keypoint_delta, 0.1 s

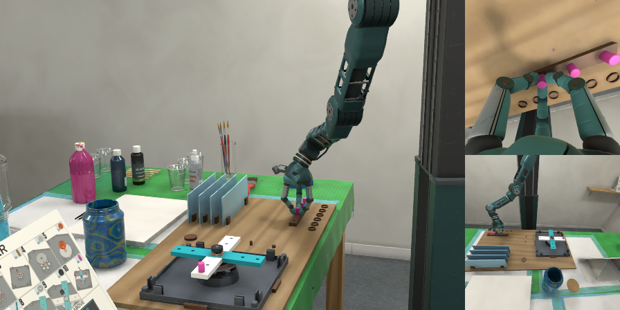R 198 705 1964, 0 100 0, 95 0 32, 12, tips 0 -15 153, 12 7 153, -12 7 152. Base. Camera 753, -1 25 97, 100 3 0

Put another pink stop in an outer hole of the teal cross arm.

R498478495512500505488500497t500516491i480488486m520489487 B500500500
